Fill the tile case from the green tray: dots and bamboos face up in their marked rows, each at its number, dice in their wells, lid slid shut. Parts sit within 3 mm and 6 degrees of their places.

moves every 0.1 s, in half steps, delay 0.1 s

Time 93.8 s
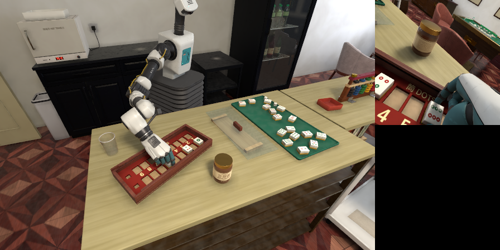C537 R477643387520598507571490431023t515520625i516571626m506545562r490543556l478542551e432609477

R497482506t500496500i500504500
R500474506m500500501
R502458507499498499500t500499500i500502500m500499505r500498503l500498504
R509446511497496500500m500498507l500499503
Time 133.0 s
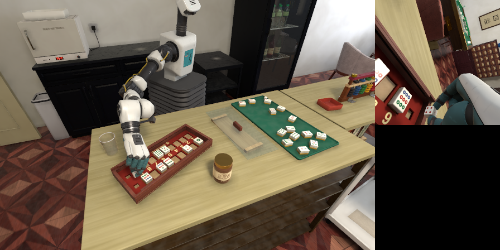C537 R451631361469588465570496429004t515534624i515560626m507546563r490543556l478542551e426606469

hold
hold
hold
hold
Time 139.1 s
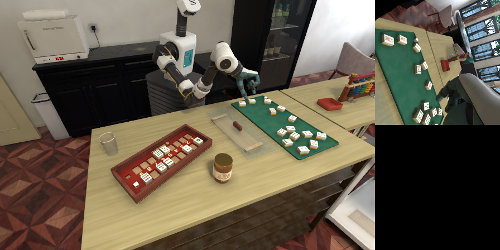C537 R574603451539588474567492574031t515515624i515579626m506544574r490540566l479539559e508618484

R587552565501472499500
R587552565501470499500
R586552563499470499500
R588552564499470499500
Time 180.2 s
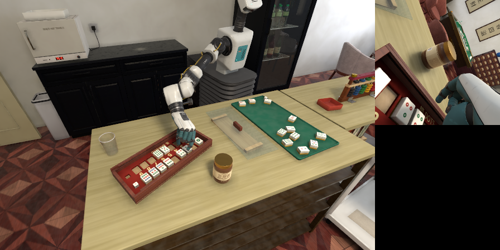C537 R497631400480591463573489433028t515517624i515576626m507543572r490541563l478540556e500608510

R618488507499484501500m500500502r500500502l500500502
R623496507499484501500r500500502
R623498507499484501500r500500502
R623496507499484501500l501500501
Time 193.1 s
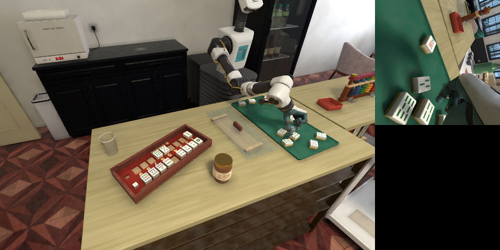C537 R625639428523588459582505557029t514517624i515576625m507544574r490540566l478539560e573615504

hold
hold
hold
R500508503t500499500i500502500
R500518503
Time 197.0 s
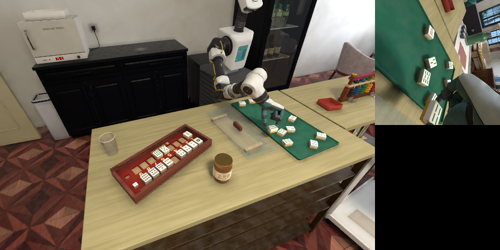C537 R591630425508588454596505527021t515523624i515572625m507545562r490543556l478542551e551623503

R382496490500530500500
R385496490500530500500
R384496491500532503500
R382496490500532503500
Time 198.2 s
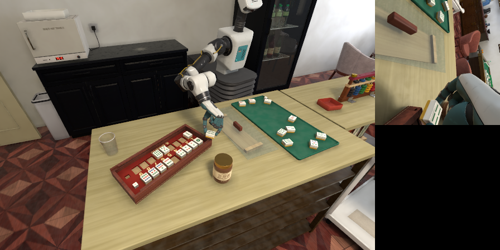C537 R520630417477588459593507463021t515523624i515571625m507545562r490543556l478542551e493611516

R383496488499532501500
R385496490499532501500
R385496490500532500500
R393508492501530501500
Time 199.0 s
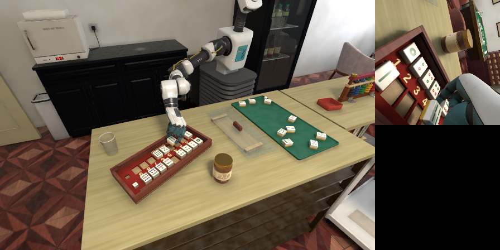C537 R479638413463588472571508430021t515523624i515571625m507545562r490543556l478542551e484601521

R499516504
hold
hold
hold
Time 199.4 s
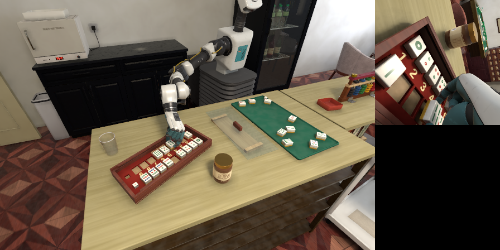C537 R478640413462588472570508429021t515523624i515571625m507545562r490543556l478542551e485602521

hold
R503496506
hold
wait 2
R500498503501500501500
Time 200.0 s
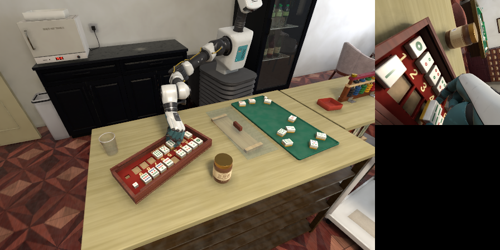C537 R479640413462588472570508429021t515523624i515571625m507545562r490543556l478542551e484602521

R499502501
R500510503
R500512506
R500508506
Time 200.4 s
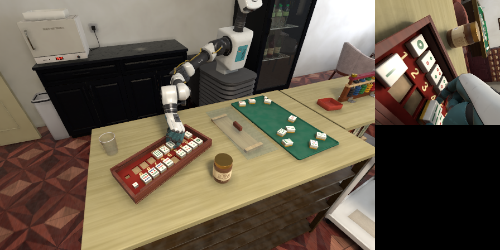C537 R478642412461588472570509430021t515522624i515571625m507545562r490543556l478542551e486604521

hold
hold
R502496504
hold
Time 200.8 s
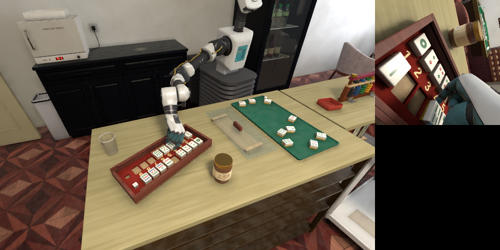C537 R478643412461588473570509430021t515522624i515571625m507545562r490543556l478542551e486605520

Rt501507499i501494499
R502494504t501500500i500499500
R502492504t500498500i500502500
R502490504t500497500i500504500
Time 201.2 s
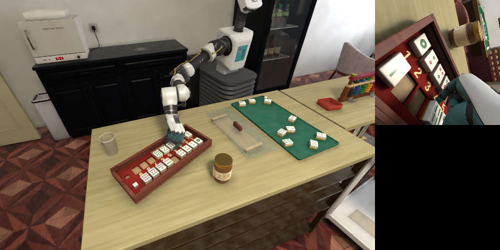C537 R478643412461588473570509430024t515520624i515572625m507545562r490543556l478542551e486605520

R502484504
R502478504m500500501
R504466504t500499500m500499502r500499502l500499501
R509452502i500501500m500499506r500498504l500499504
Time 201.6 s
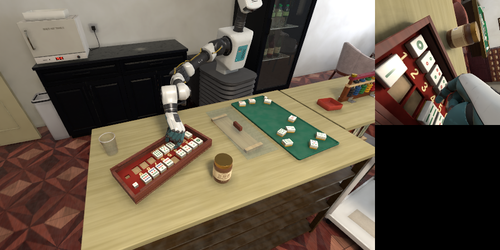C537 R479640412461588473570509430027t515518624i515575625m507545563r490543556l478541551e486604520

R530446503500498500500m500500506r500496505l500499503
R564450501500496500500t500499500m500500506r500499506l501499505
R598466500500494500500m499500506r500500504
R616480497500494500500r500501503l500500503
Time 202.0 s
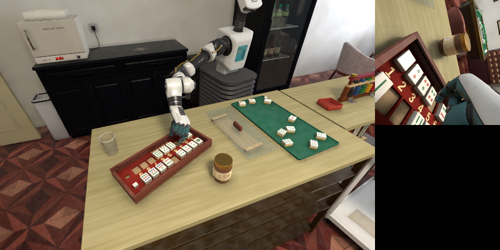C537 R490631412462588472572509431028t515517624i515576625m506544571r490541563l478540557e489605517

R622492497499494499500r500500502l500500502
R622494497499494499500m500500501r500500502
R622496497499494499500
R623496496500492500500l501500501
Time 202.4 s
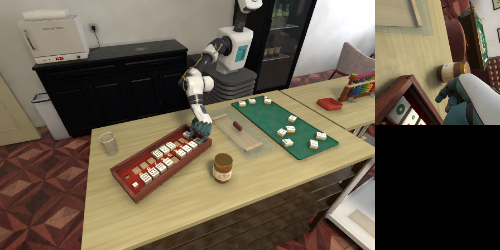C537 R514630410464588470575508434028t515517624i515576625m506544574r490541565l478540559e503616512

R623496496500492500500
R622496497500494500500l500499501
R623496496499494499500
R623496496499494499500
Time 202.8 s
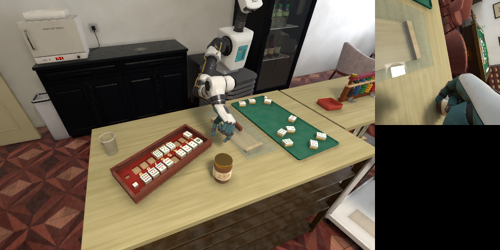C537 R538630409466588468578508438028t515517624i515576625m506544574r490541566l478539560e524623506

R622496497499494499500
R622498500500494500500
R622496503500492500500
R622496509499492499500
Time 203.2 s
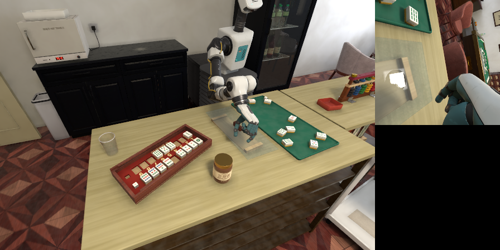C537 R559630408467588467580507441028t515517624i515576625m506544574r490541566l478539560e540624504

R621496516499494499500
R621496521499494499500
R619496524499494499500
R619496527497494500500
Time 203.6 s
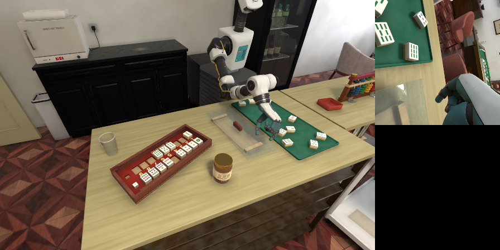C537 R587630411470588464583506445028t515517624i515576625m506544574r490541566l478539560e564624506

R620498528500494500500
R620496528500492500500
R619496530499492499500
R620496531499494499500
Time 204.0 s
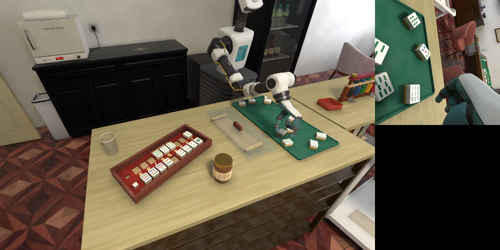C537 R610630416472588462586506449028t515517624i515576625m506544574r490541566l478539560e580621511

R619496530499494499500
R620496528499494499500
R619498530499494499500
R619498530499494499500
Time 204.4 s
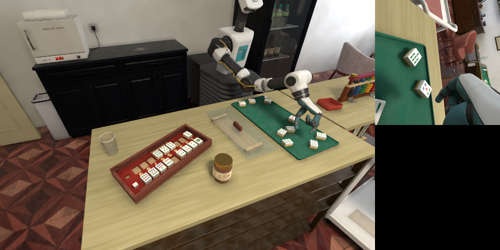C537 R634631422474588461588505452028t515517624i515576625m506544574r490541566l478539560e593614516

R615504529499492499500
R606516526499492499500
R580530522
R549540515
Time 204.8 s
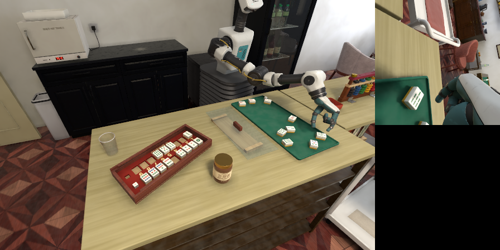C537 R653633426475588460590505456028t515517624i515576625m506544574r490541566l478539560e601606519

R520534508499498499500
R504518504
hold
hold
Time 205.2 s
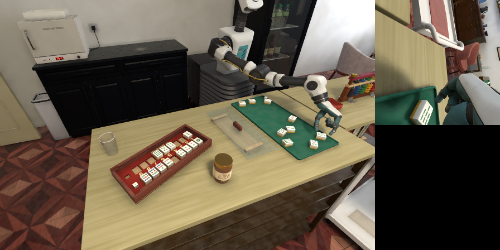C537 R658639427476588459590504457028t515517624i515576625m506544574r490541566l478539560e603605520

hold
R500496503
R500498503t500498500i500502500
R500508503
R499518504
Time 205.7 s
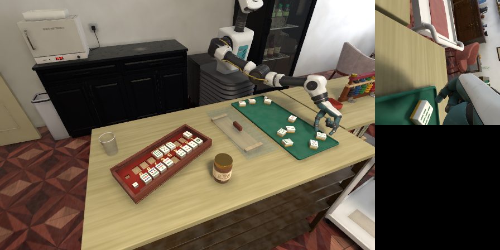C537 R658639427477588459590504457029t515516624i515577625m506544574r490541566l478539560e603605520

R499522504
R500518503
hold
hold
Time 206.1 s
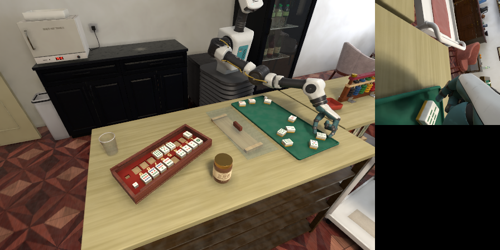C537 R658644427476588459590504457031t515516624i515578625m506544574r490541566l478539560e602606520

R499496504
hold
hold
R500496503t500505500i500495500
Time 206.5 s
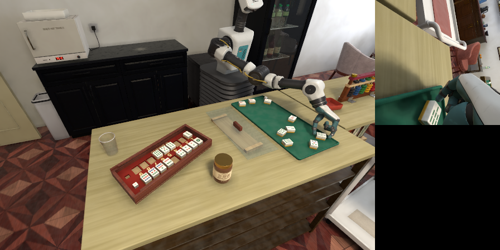C537 R658644427476588459590504457031t515516624i515578625m506544574r490541566l478539560e602606520

R500498503
Rt500505500i500495500
R499494504t500504500i500495500
R499490504t500504500
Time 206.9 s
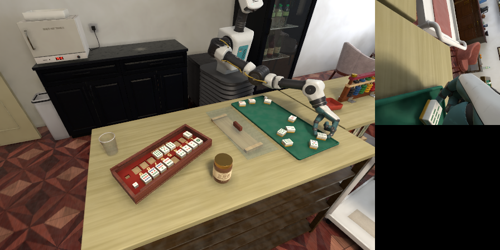C537 R658644427476588459590504457024t515520624i515573625m506544574r490541566l478539560e602606520

R500486503t500501500i500498500
R499468501t500506499i500493499m500500499r500500499l501501499
R493450502500502500500t501512497i501488497m500500497r500500497l501501497
R470436494500504500500t501514497i502486497m500500497
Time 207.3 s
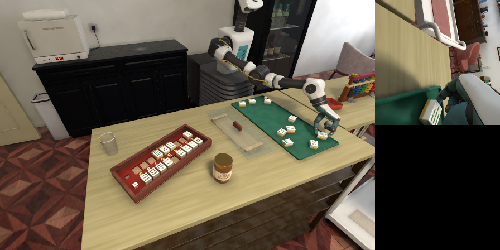C537 R658641427476588459590504457021t515521624i515572626m506544573r490541565l479539559e602605520

R441438487501506501500t501515497i502485497m500500497r500500497l501500497
R413454477501506501500m500500497r500500497
R397474474501506501500m500500497l500500498
R387490470501506501500m500500497r500500497l500500498
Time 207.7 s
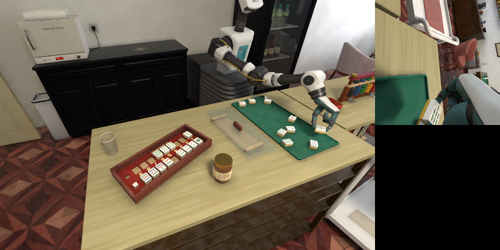C537 R645631423475588460589505454020t515522624i516571626m506544569r490541561l479540556e597609517

R385494468501506501500
R387496467499508501500m500500497r500501497l500501498
R388494468499508501500
R390496470501506501500m500500497r500501498l500501498
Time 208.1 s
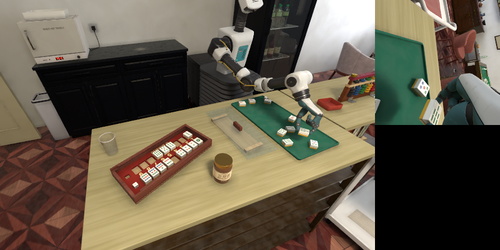C537 R622630416472588462586505450020t515522624i516571626m506544565r490541558l479540553e585616512

R388496468501506501500
R385496468501508501500
R387496470500508500500m500501499r499501499l500501499
R387494473499508501500
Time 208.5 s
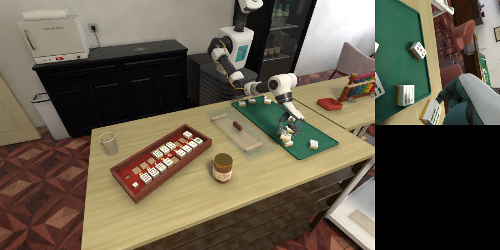C537 R602630410471588463584506446020t515522624i516571626m506544563r490542557l478541552e575618507

R386496474500506503500
R386494480501506501500
R385496484501506501500
R384498491500508500500
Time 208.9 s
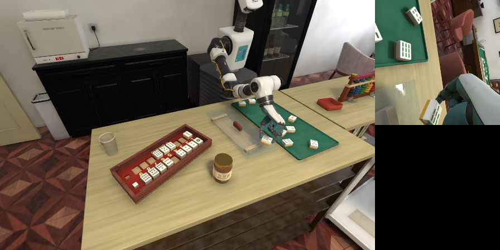C537 R577630404468588466581507442021t515522624i516571626m506545563r490542556l478542551e557619502

R382496496500506500500
R383496501500506500500
R381494503499506501500
R383496504500508503500
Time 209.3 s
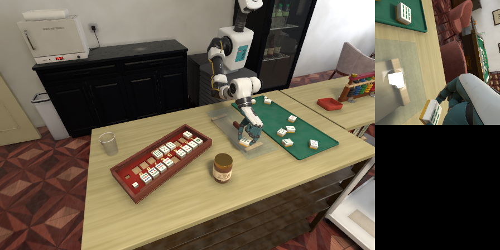C537 R553630403466588467579507439021t515522624i516571626m506545563r490542556l478542551e539620502

R383494504501508501500
R383494504500508500500
R383496504500506500500
R380496504500506500500
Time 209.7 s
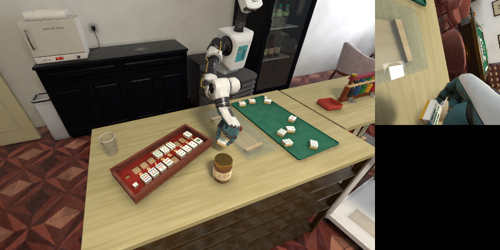C537 R532630403464588469576508435021t515522624i516571626m506545563r490542556l478542551e525619503

R380496504501506501500
R386496504500506503500
R391494504499506501500
R407494504499506501500
